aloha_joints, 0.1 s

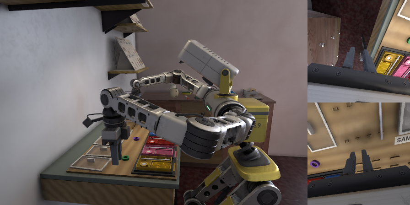R joints 120 48 -125 81 -68 83 30, 505 -322 88, -1 1 -100, -8 -100 -1, 17. L joints 107 56 -91 88 -81 103 29, 469 323 141, 0 0 -100, -7 -100 0, 22. Torso joints 276. Base. Camera 296 911 479, 8 -97 -24, -100 -8 -2
[1.862, 0.986, -1.585, 1.544, -1.413, 1.800, 0.503, 0.20, 2.100, 0.829, -2.180, 1.407, -1.180, 1.443, 0.525, 0.15, 0.276, 0.000, 0.000, 0.000]

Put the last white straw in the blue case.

[1.862, 0.985, -1.585, 1.543, -1.413, 1.800, 0.502, 0.20, 2.013, 0.781, -2.162, 1.139, -1.172, 1.470, 0.325, 0.15, 0.276, 0.000, 0.000, 0.000]
